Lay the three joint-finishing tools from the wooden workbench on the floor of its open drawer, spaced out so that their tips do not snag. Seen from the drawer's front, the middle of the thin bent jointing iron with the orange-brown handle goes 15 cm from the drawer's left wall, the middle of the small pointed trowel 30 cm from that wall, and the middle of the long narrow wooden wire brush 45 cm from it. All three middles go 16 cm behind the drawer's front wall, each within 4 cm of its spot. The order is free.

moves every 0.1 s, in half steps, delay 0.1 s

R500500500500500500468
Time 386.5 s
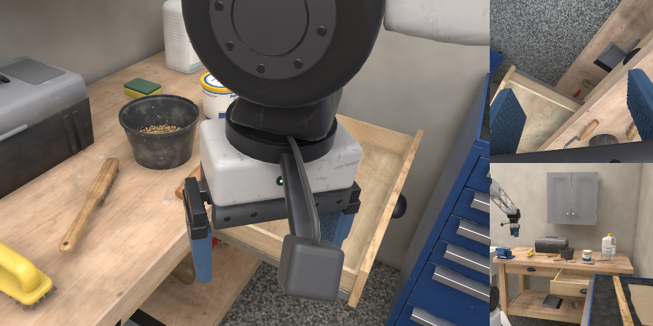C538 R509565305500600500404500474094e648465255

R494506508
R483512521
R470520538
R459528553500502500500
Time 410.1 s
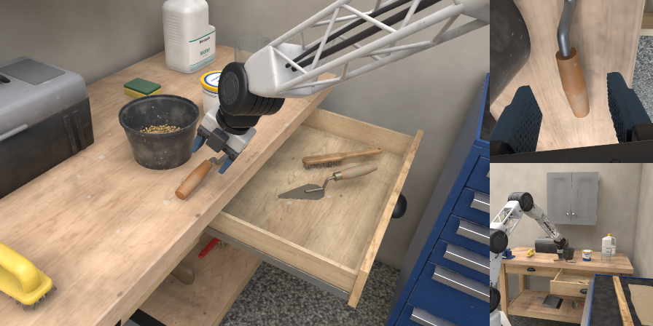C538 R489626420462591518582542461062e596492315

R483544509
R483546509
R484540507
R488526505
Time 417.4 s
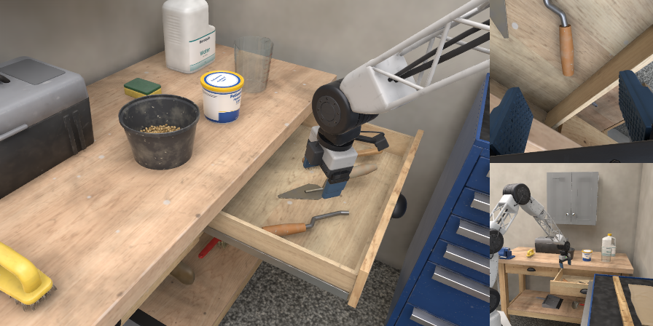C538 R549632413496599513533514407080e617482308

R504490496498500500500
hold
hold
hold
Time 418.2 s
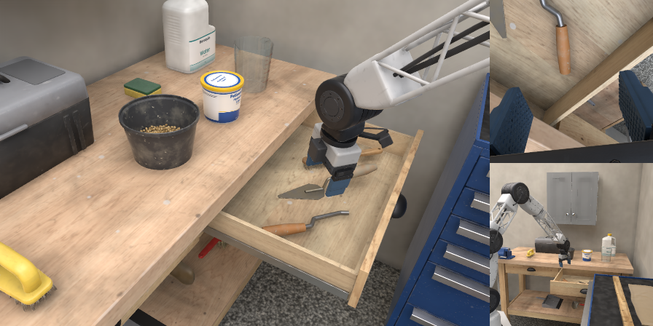C538 R549630412496599512533513407080e618480306

hold
hold
hold
hold
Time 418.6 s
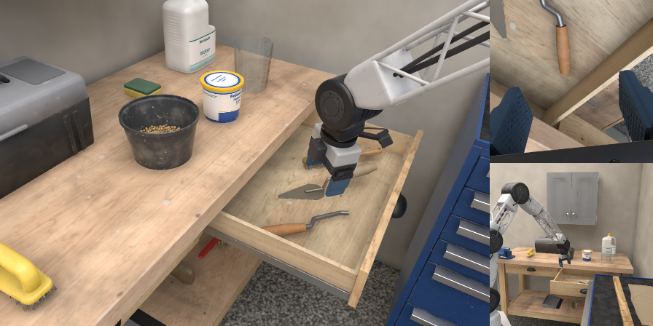C538 R549630412496599512533513407080e618480306

done
